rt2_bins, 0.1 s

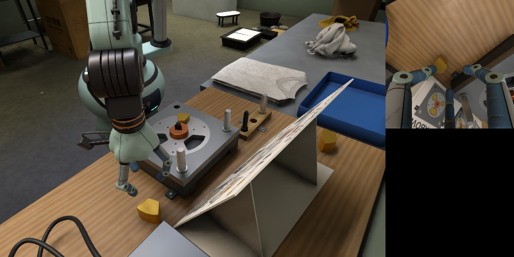R 423 -246 106, -1 1 -100, -41 91 1, 59, tips 0 -37 146, 32 19 146, -33 19 147. Base. Camera 775 -408 533, -58 52 -62, 68 73 -3

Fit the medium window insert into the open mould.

0 134 126 120 127 129 131 149 128 128 128 128 128 128 128 128 128 128 128 128
